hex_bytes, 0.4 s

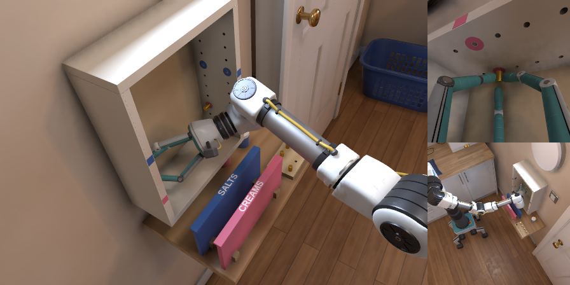R -224 564 466, -91 31 -29, -42 -62 66, 14, tips 0 -11 199, 9 7 200, -16 9 200. Base. Camera 759, -7 72 69, 99 10 0

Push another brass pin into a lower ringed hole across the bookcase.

81F7FB81E7F1804807FFE8007D881382B829814800800800800800800
